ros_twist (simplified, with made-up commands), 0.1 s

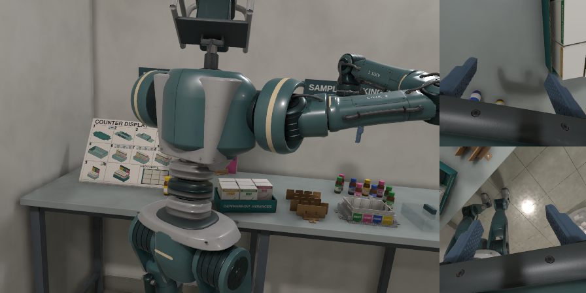R 320 -290 343, -1 0 -100, 0 -100 0, 90. L 442 168 148, -1 -1 -100, -95 -30 2, 97. Base. Camera -642 -494 482, 81 54 -21, 57 -82 7

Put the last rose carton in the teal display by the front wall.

right_twist: {linear: {x: 0.000, y: 0.000, z: 0.000}, angular: {x: 0.00, y: 0.00, z: 0.00}}
right_gripper: {position: 0.090}
left_twist: {linear: {x: 0.088, y: 0.178, z: 0.023}, angular: {x: 0.02, y: 0.00, z: 1.22}}
left_gripper: {position: 0.097}
cmd_vel: {linear: {x: 0.000, y: 0.000}, angular: {z: 0.00}}
